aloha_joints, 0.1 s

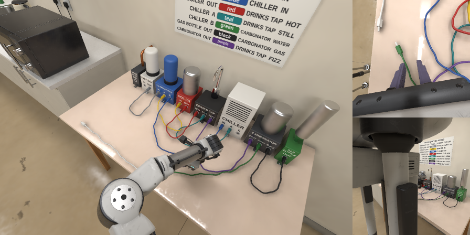R joints -76 103 107 100 -80 -87 -132, 667 338 89, -10 41 -91, 96 29 2, 28. Torso joints 672. Base. Camera 336 184 829, 55 35 -76, 57 -82 3
[-1.330, 1.790, 1.866, 1.749, -1.391, -1.511, -2.300, 0.25, 0.672, 0.000, 0.000, 0.000]

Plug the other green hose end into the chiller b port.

[-1.398, 1.778, 1.893, 1.734, -1.411, -1.524, -2.383, 0.25, 0.672, 0.000, 0.000, 0.000]
